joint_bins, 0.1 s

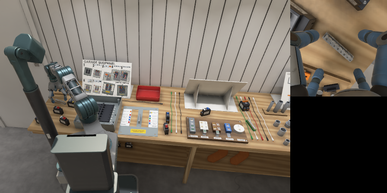R joints -25 -14 58 56 -7 67 -20, 597 404 866, -5 2 -100, 42 91 0, 108, tips 0 -63 157, 63 0 158, 0 64 158, -63 0 158. Torso joints 593. Base. Camera -675 -241 1939, 76 -3 -65, -3 -100 1

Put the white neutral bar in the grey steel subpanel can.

127 129 131 125 128 127 128 172 128 128 128 128 128 128 128 128 128 128 128 128 128 128 128 128
